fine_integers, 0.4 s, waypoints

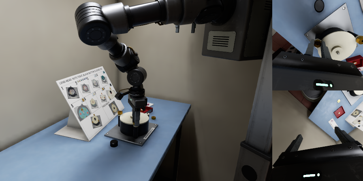R 456 -21 488, 0 0 -100, 0 100 0, 110. L 235 421 92, 0 0 -100, 98 -20 0, 23. Base. Camera -454 808 479, 84 -47 -29, -48 -88 2
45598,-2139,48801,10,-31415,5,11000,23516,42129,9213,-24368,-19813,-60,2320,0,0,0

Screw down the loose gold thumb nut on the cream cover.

45629,-2146,48803,22,-31417,-7,11000,23485,42018,9086,-30860,-5902,-60,20,12,3,-1
